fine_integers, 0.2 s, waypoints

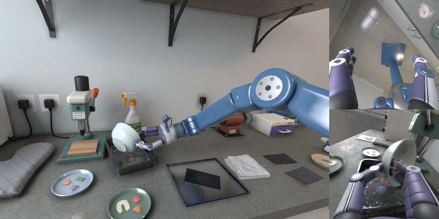R 738 -310 87, 61 77 -20, 79 -56 26, 0, tips 0 -7 144, 12 11 146, -12 7 145. L 548 225 310, 0 0 -100, 0 -100 0, 126, tips 0 75 145, 12 -74 147, -12 -74 147. Camera 364 84 380, 53 -80 -29, -82 -56 5
73771,-31017,8737,-18094,-11934,-16794,0,0,-683,14366,1152,1077,14610,-1151,732,14452,54775,22485,30995,-31416,0,49,12610,0,7515,14544,1151,-7409,14653,-1152,-7409,14653

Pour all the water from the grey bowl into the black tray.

73818,-31275,9226,-17766,-9927,-17057,0,0,2087,12571,1151,-1249,13390,-1152,-1142,13470,54743,22493,31018,-31416,0,22,12610,0,7515,14544,1152,-7409,14653,-1151,-7409,14653
